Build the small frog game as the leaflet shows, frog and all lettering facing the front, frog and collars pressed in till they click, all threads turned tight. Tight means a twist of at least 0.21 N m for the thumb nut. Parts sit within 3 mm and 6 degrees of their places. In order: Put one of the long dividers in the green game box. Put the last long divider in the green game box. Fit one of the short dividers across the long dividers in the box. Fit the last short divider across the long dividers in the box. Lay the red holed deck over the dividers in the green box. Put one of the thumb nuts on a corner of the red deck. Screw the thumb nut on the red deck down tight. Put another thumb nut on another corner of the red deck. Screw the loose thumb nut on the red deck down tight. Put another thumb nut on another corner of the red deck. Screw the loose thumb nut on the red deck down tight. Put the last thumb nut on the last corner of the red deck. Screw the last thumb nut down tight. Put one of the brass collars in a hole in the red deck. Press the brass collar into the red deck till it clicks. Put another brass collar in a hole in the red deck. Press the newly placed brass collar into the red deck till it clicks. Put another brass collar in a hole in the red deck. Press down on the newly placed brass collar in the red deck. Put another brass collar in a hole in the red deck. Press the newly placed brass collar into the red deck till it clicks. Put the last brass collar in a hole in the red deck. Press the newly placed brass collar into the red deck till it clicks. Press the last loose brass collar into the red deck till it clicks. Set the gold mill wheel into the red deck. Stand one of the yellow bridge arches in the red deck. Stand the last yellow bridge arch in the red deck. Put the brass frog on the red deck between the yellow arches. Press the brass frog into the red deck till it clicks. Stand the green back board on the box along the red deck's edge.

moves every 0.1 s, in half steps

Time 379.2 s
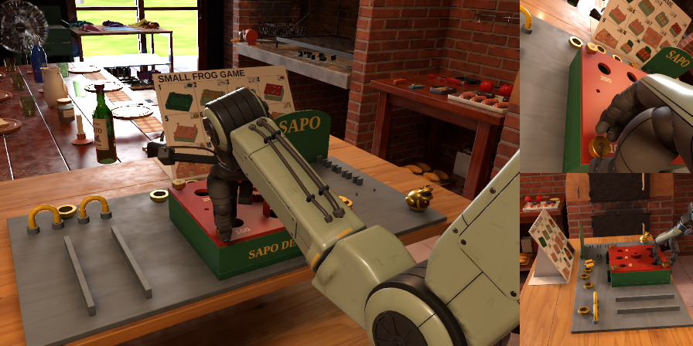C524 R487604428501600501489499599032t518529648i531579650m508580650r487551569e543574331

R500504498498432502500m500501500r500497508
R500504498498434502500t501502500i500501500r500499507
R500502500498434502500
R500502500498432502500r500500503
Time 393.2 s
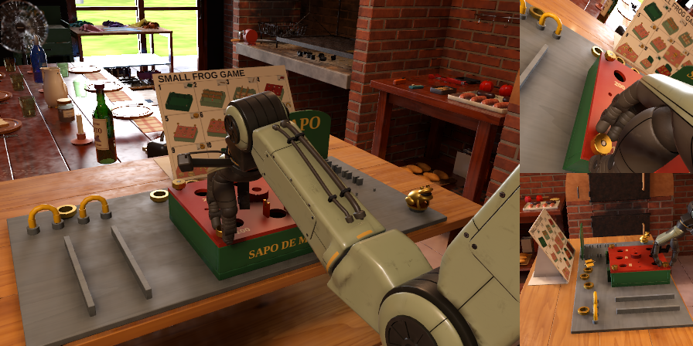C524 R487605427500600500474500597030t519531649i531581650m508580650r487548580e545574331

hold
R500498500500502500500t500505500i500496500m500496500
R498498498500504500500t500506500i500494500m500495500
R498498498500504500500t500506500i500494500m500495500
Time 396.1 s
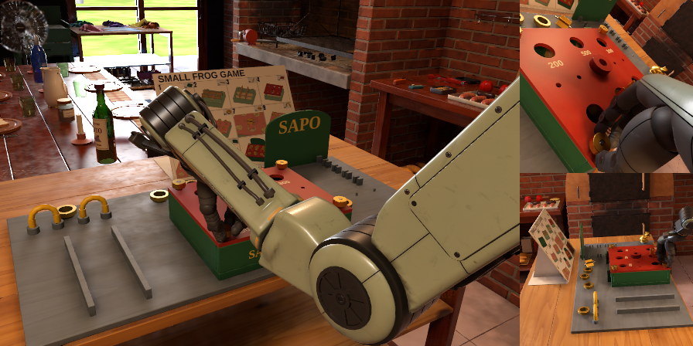C524 R488605427500600501564499577014t513539648i531575650m507569648r486552567e529566339

R496498503498498500500t500499500i500501500m500501500
R496498503498496500500
R498500504500490502500t501500500i500501500m500501500
R498500502500462502500t502500500i500501500m500501500
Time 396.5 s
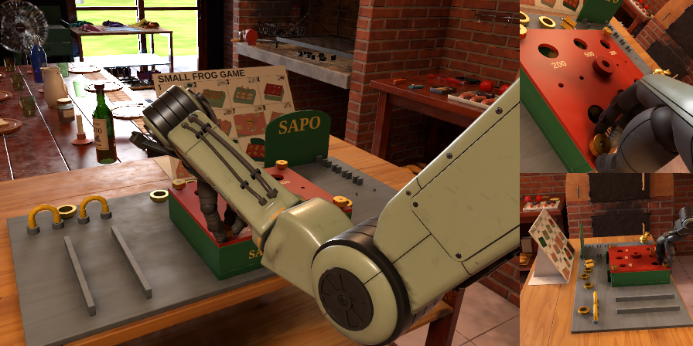C524 R488605427500600500558500582019t511536648i532576650m507571648r486552567e529567339

R496498501500434500500t502498500i500503500m500503500
R498500500500424500500t504494500i500505500m500508500r500498503
R500500500500426502500t506494500i499503500m501509501r500497507
R500500500500428502500t505497501m501508502r500497508
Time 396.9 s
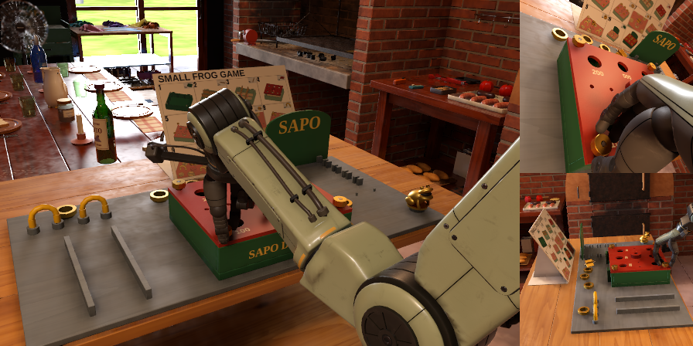C524 R487605427501600500505500600031t517530648i531581650m507580649r487549572e539572333

R500500500500432502500m501502501r500499507
R500500498502446502500t501501500r500500505
R500500500502472502500t501501500
Rr500500502
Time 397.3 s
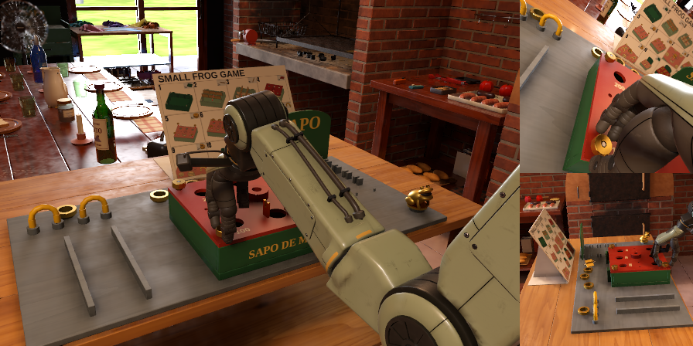C524 R487605427500600501473500596031t519531649i531581650m508581650r487549579e545574331

hold
hold
R500502498500502500500t500503500i500496500m500497500
R502502498500504500500t500505500i500494500m500496500
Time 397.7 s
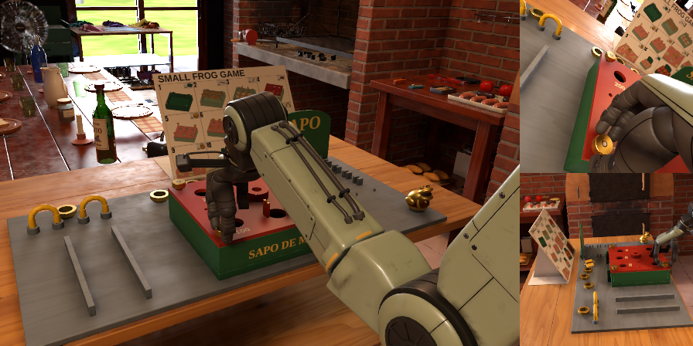C524 R487605427500600500474500597029t519532649i531580650m508580650r487549579e545574331

R500500500500504500500t500505500i500494500m500496500
R500500500500504500500t500505500i500499500m500496500
R500500500500504500500t500500499m500496500
R500500500500504500500t500499499m500495500
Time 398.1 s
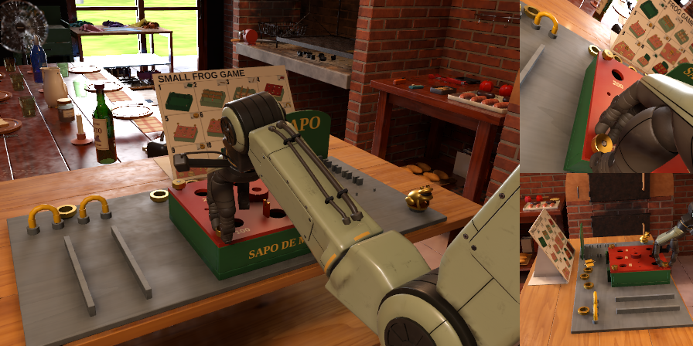C524 R487605427500600501478500597023t519534649i531577650m508575650r487549579e545574331

R500500500500504500500t501512497i499492498m500496498r500500499
R500500500498508500500t502523494i498487496m500493496r500500496
R500500498500522500500t502521494
R498498500500538500500t503523493i498488496m499492496r500500496
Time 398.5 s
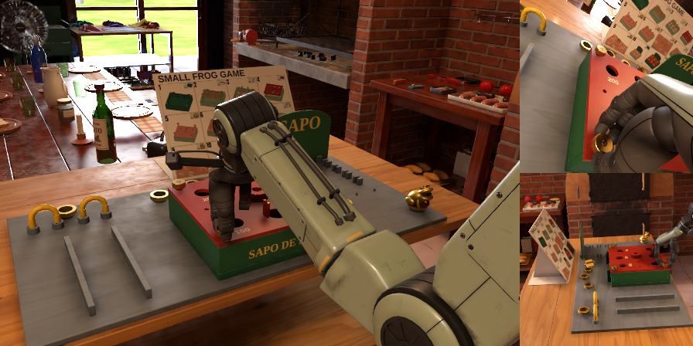C524 R487605427500600500490500600019t517537648i531575650m508575649r487549576e543574331

R500498500500544500500t504524492i498487496m499491496r500500497
R500498500500542498500t506523493m499490496r500500497
R502498502500538498500t507524493r500501497
R502498500500536500500t509526491i497487496m500488495r500501497
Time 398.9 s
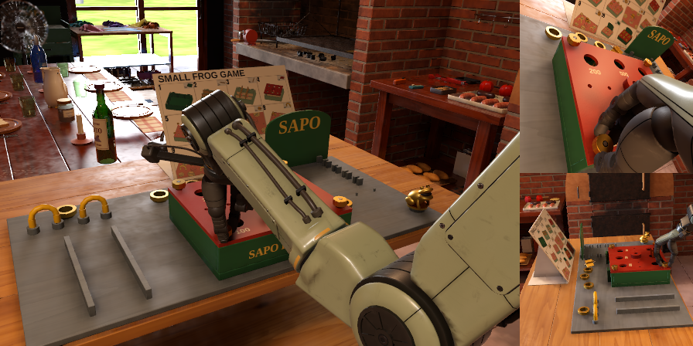C524 R487605427500600500521500598017t514538648i531573650m508575649r487549572e538572332

R502498500500536500500t510530489i497486495m500486494r500501497
R502500500500534500500t511530489r500501497
R502498500500530500500t513530489
R502498500498528498500r500501498
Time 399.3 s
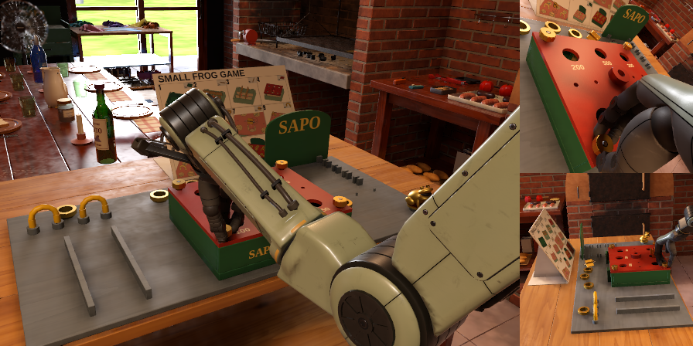C524 R487605427499600501542500591016t512539648i532573650m509575649r486551568e534570335

R502498500498528498500
R502498500500528500500t516530489i496485495r500501499
R500498500500526500500
R498498502500522500500t517530489i497484494
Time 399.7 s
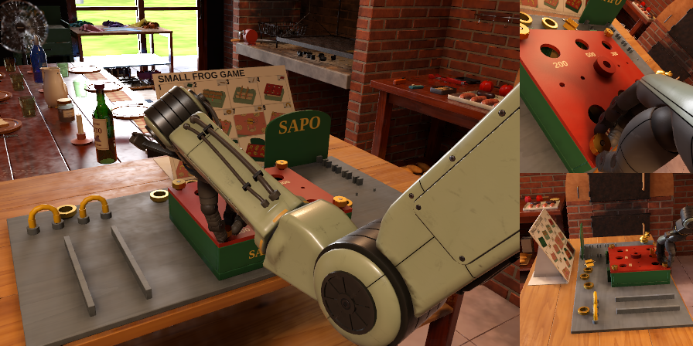C524 R488605427500600500561500579014t513539648i531574650m508571648r486552567e530567338

R496500501500514500500
Rt518530488i497482493m499492496
R496498503
hold
Rt515522493i496486495m500494498
R496498503500498500500t505507498i498495498m500498499
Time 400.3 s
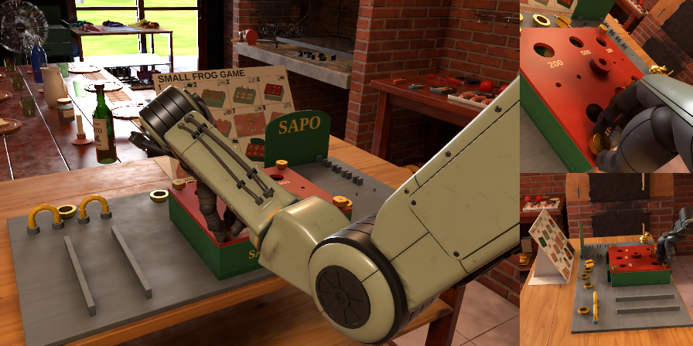C524 R488605427500600500564499577013t513540647i533574650m508570647r486552567e529566339

Rt500499500i499500500m500501500
R496500503500496502500i500501500
R496498503500490502500t501500500m500501500
R496498501498462500500t502500500i500501500m500501500
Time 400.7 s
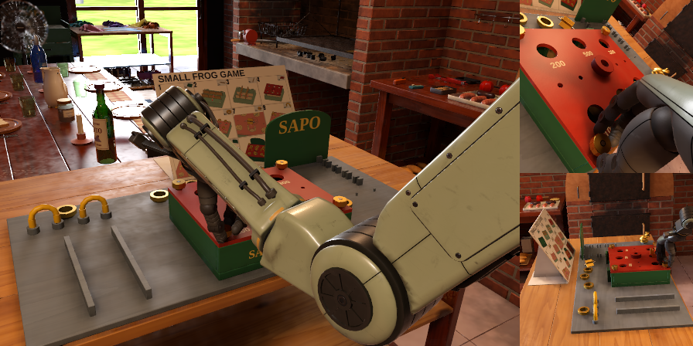C524 R488605427500600500561500579017t511537647i533576650m508571647r486552567e529567338

R496500501500434500500t502498500i500503500m500503500
R498500502500424502500t504494501i500505500m501507501r500499504
R500500500500426502500t506494501i499504500m501509501r500499506
R500500500500428502500t506496501m501509502r500499506
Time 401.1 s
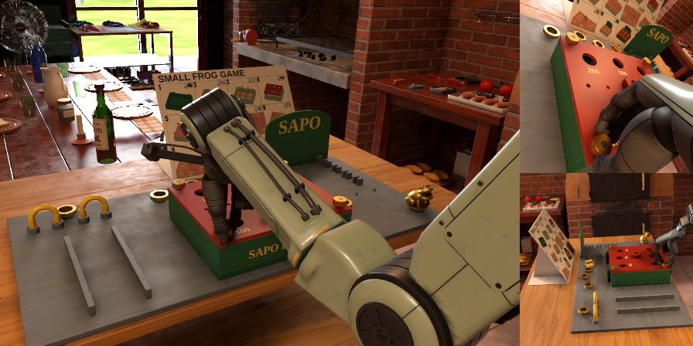C524 R487605427501600499512500599029t515532648i532580650m508579649r487551571e539572333

R500500500500430502500t503499500i499500500m500503501r500499506
R500500500502446502500i499500500m500499501r500499506
R502500500502474502500t501501500r500498505
hold
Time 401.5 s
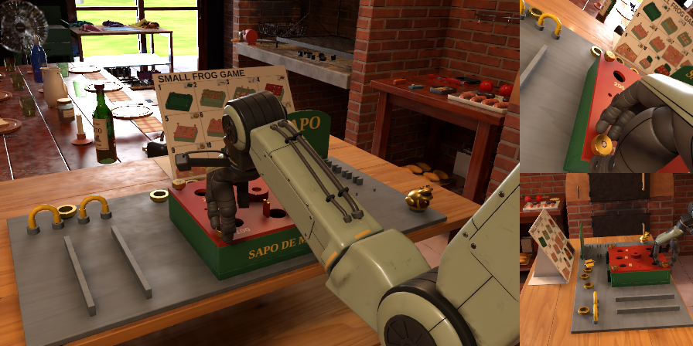C524 R487605427500600500474500597031t519531648i531581650m508581650r487549578e545574331

R500500498500500500500
hold
Rt500502500i500496500m500496500
R500502500500502500500t500504500i500494500m500494500
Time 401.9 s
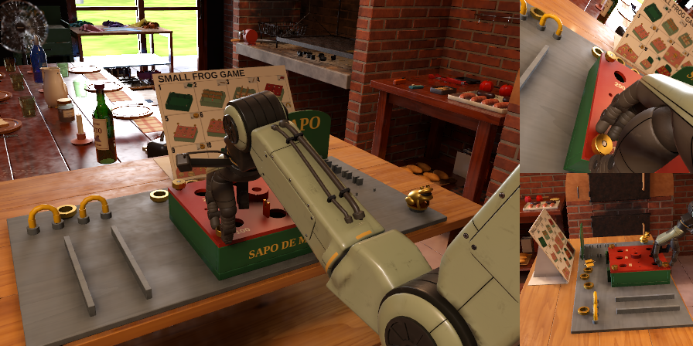C524 R487605427500600500474500597030t519532649i531581650m508581650r487548579e545574331

R500502500500504500500t500504500i500494500m500494500
R500500500500504500500t500504500i500494500m500494500
R498500500500504500500t500503499i499497499m500497499
R498500498500504500500t501515495i498492497m499493496r500501498
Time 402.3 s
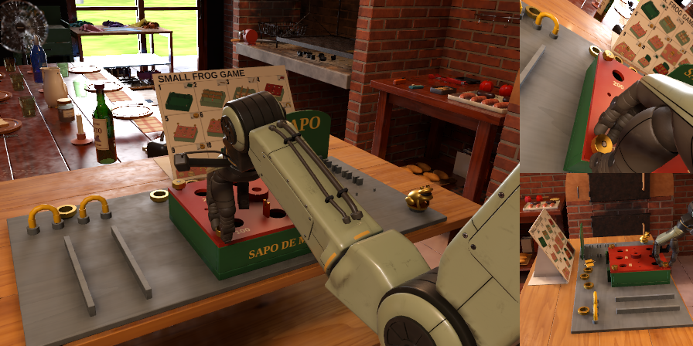C524 R487605427500600500477500597022t519534649i531575651m509575651r487548579e544574331

R500500498500504500500t503527491i498487495m499488494r500500496
R500500500500504500500t504530489i498485494m499486493
R500498500500514500500i497484495m499485494r500500497
R500498500500530500500t505529489r500500497
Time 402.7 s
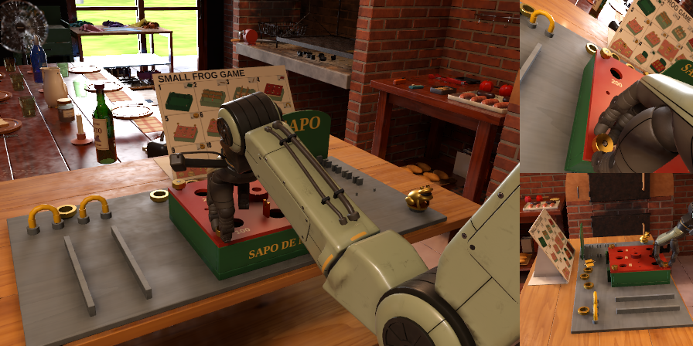C524 R487605427500600500483500599018t518537648i531574650m508574649r487548575e544574331

R500498500500542500500r500500497
R502498500500544500500r500501497
R502498500500540500500r500501497
R502498500500538498500
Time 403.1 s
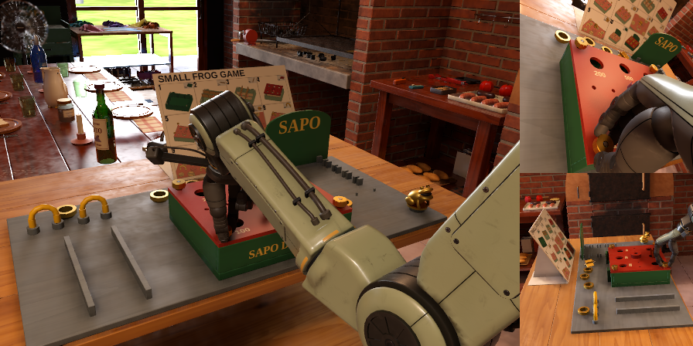C524 R487605427499600501514500599017t515538647i531573650m507575650r487549571e539573332

R504498501498536498500t510529490m500485493r500501497
R504498499498534500500
R504500499500532500500t513529490m499484493r500501498
R502500498500530500500
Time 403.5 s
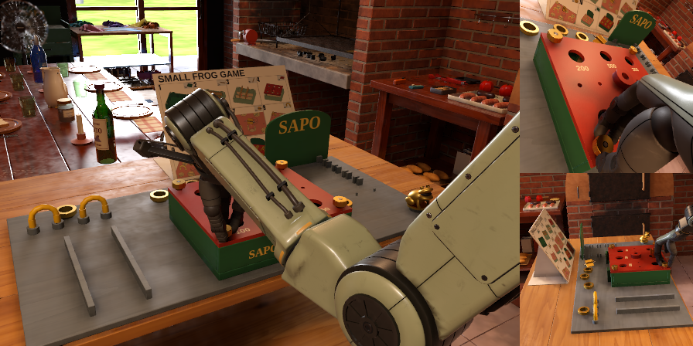C524 R487605427500600501538500592016t512538647i531572650m508574650r486550568e535570335

R502498498498530500500t515529489r500501499
R502498498498530498500
R500498500498528498500t517529490i497484494m500487494
R498498502500524500500
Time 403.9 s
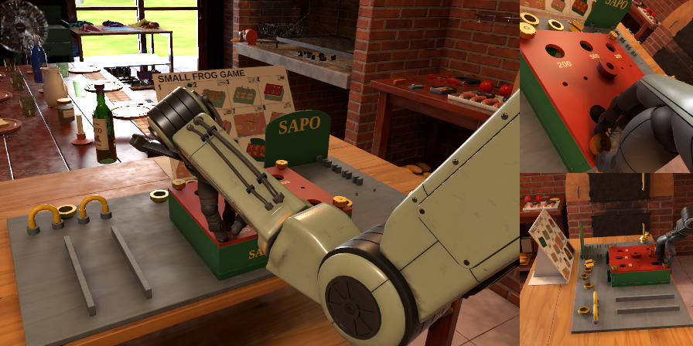C524 R488605427500600500557500582014t513539647i531574650m507569648r486551567e530567338

R496498501500518500500i496482493m500493496
R496498503500510500500
Rt517528490i496481493
hold
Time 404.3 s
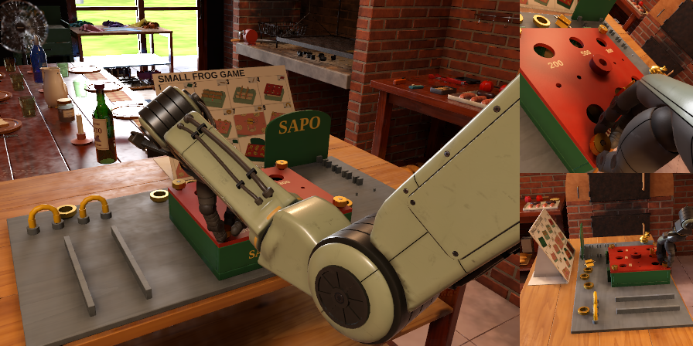C524 R488605427501600501564499577013t512539647i531574650m507569648r486551567e529566339

Rt519528489m500493497
Rt511516496i497489497m500496499
R496498503500498502500t501501500i499499500m500499500
R496498503500496502500t500499500i499500500m500501500
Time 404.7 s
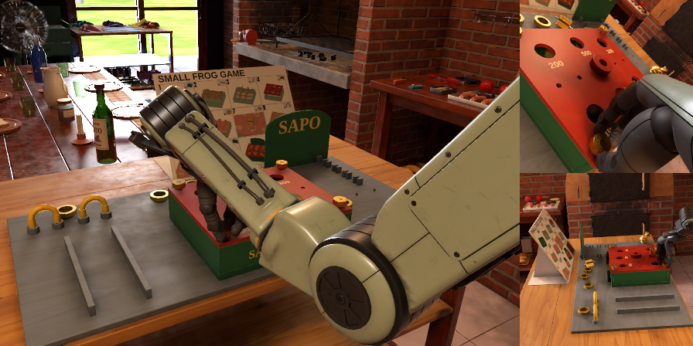C524 R488605427500600501563500577015t511538647i532575651m507570648r486551567e529566339

R496500501498496500500i499501500
R496500501498480500500t501500500m500501500
R496500501500450500500t501499500i500501500m500501500
R496500501500428502500t501496500i500504499m500505500
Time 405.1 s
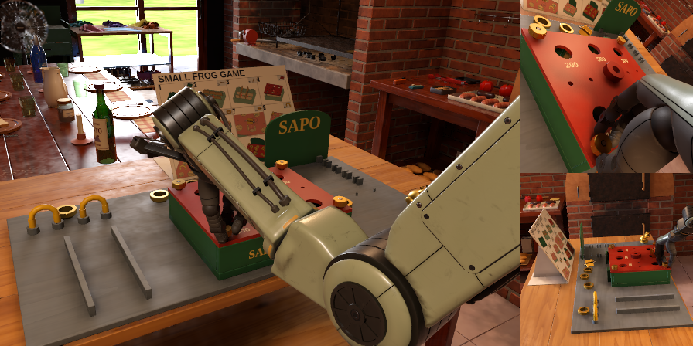C524 R487605427501600500542500591019t512536647i532577651m507572649r486551567e532569336

R498498500500424502500t505494500i500506499m501509500r500498505
R500500500502426502500t506495501i499504499m501509501r500497508
R500500500502430502500t505498501i499501500m502507501r500497508
R500500500500434500500t503500501m501502501r500499507
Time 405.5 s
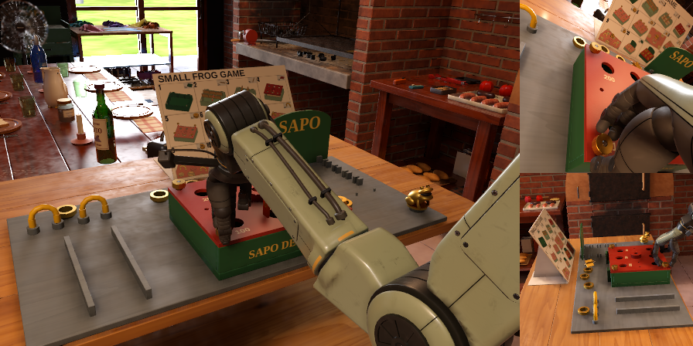C524 R487605427501600500488500599032t518531648i531581650m508582649r487548576e542574331

R500500500500456500500m500499500
R500500500500484502500m500498500
R500500500500496502500t501500500r500500501
hold
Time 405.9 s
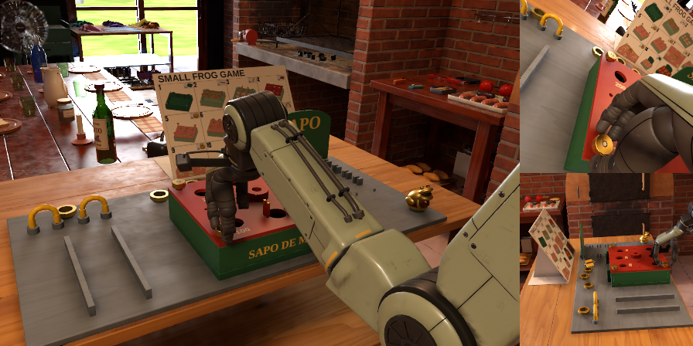C524 R487605427500600500474500596030t519531649i531581650m508581649r487548579e545574331

hold
R500500500500502500500t500501500i500499500
R500500500500504500500t500504500i500496500m500497501
R498500500500506500500t500505500i500495500m500496501
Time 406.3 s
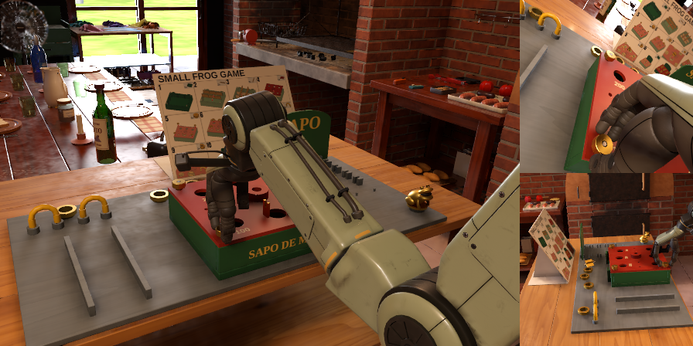C524 R487605427500600500475500597028t519533649i531579650m508580650r487548579e545574331

Rt500505500i500495500m500495500
R500500500500504500500t500499500i500495500m500494500
R500500500500504500500t500501500i500499500m500499500
R500502498500504500500t501513496i499495498m499495497r500501499
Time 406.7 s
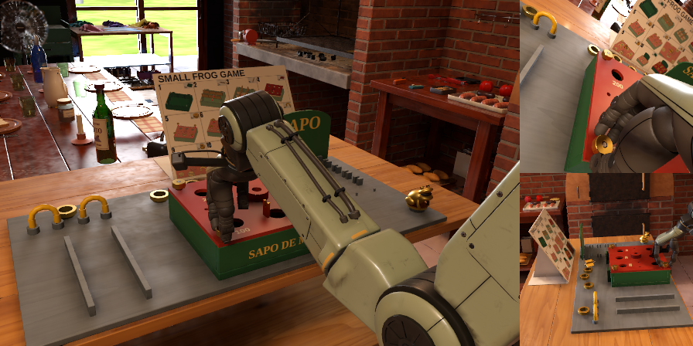C524 R487605427500600500479500598023t519534649i531575650m508576651r487548579e544574331

R500502498500506500500t503525492i498490496m499490495r500500497
R500500498500522500500t504532488i498485495m499485493r500500496
R500498500500538500500t504530489
R500498502500544500500r500500497
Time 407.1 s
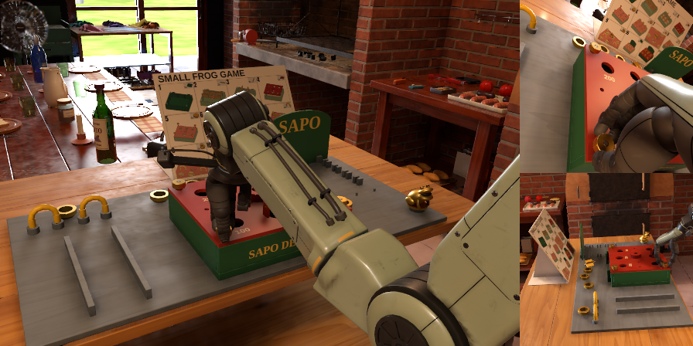C524 R487605427500600500499500600017t517538648i532574649m508576650r487548575e542574331

R502498502500542500500t505526491i497488496m499486494r500500497
R502498500500540498500t507524492i497490496m499487495r500501497
R502498500500538498500t509527490i497488496m500486494r500501497
R502498500500534500500t511529489i497487495m500485493r500501497
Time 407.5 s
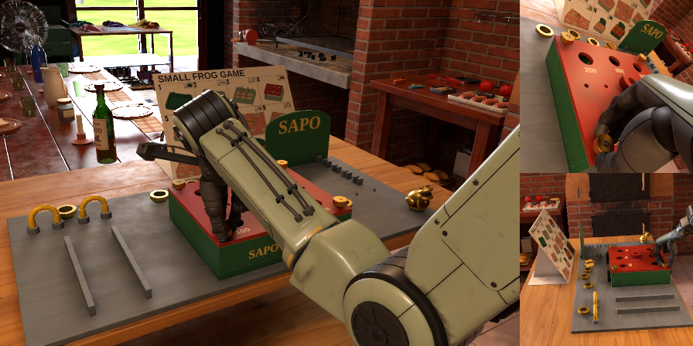C524 R486605427500600500528500596017t513538647i531572649m508576650r487549571e537571333

R504498499500532500500r500501497
R502498498498530500500t513529489r500501497
R502498498498530500500
R502498500500528498500t515528490r500502499
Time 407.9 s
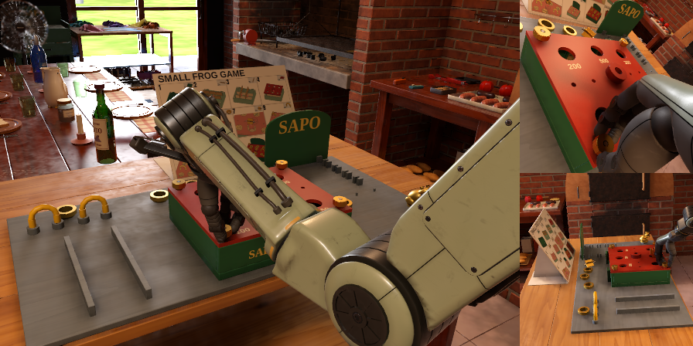C524 R487605427500600500549500587016t511539647i531573649m508575649r487550568e533569336

R502498500500528498500
R500498500500526500500t517529490i497486495m499486495
R498498502498522500500
R496498501498514500500t517529489i497485494m499489495
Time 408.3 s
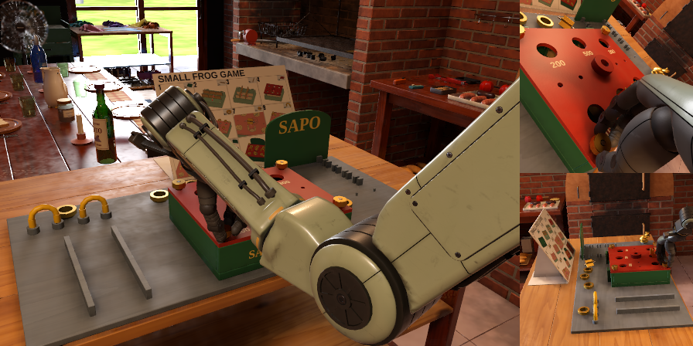C524 R487605427500600500563500577014t513539647i532574649m508570648r486552568e529566339

R496498501500506500500t517529489i496484494m500492496
hold
Rt518529489i496483494
Rt515522493i497487496m499494498
Rt505508498i499495498m500498499
R496496503t499500500i500500499m500501500
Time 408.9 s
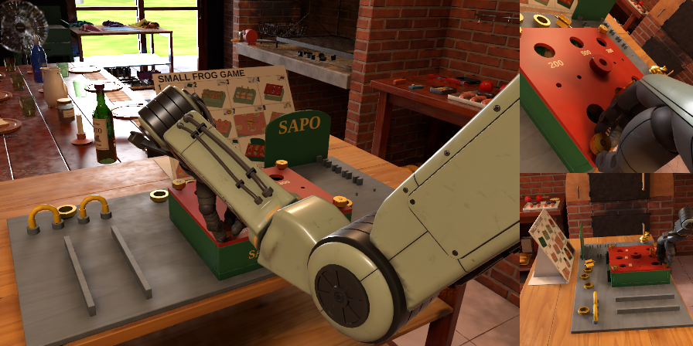C524 R487605427501600500564499577016t512539647i531576650m508571648r486552568e528566339

R496494503t500499500i500501500
R496494501
Rt502500500i500501500m500501500
Rt502498500i500502500m500503500
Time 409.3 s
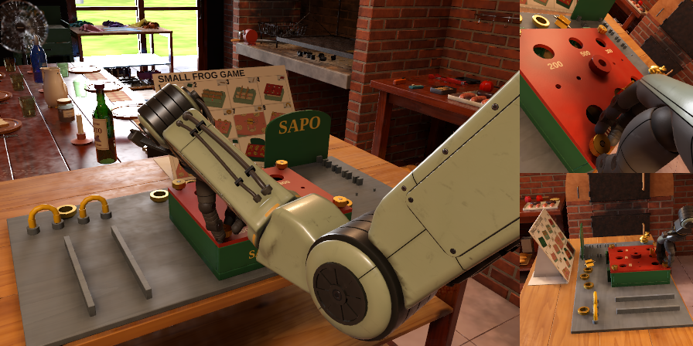C524 R487605427501600500565500576020t512537648i531577650m508574649r486552568e528566339

Rt504493500i500507500m500508500r500498503
Rt507490500i500507500m500511500r500497507
Rt506493501i499504500m500509501r500497508
Rt503498501m500503501r500499507
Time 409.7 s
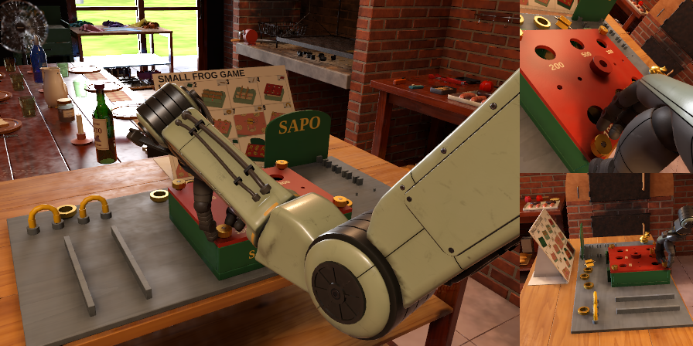C524 R487605427500600500564500577038t519527648i531584650m508585649r487549575e528566339

R500488500t501498501i500503500m500503501r500500505
R500468500t501495500i500506500m500505500r500500503
R500456500t501491500i500509500m500509500
R500460500t500492500i500508500m500508500
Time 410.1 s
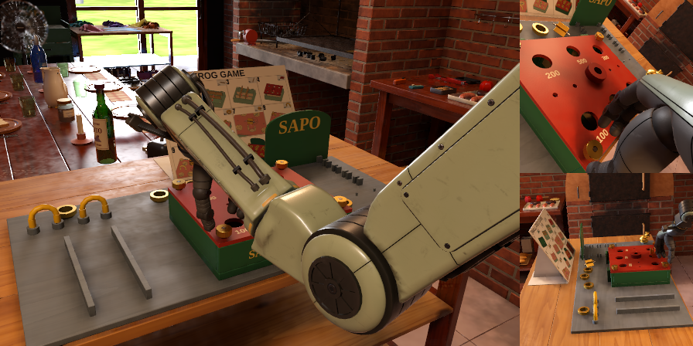C524 R487598427500600500564500577052t519521649i531592650m508592650r487549579e527565340

R500472500t500495500
Rr500500501
hold
R500500500
hold
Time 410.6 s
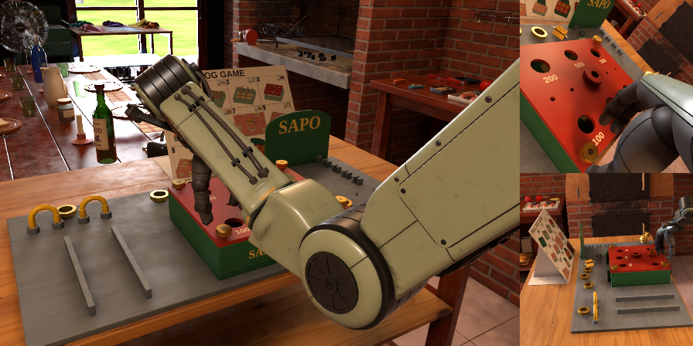C524 R487595427500600500564500577058t519518649i531595650m508595650r487549580e527564341

hold
B501500500
B509500500
B522500500
B534500500
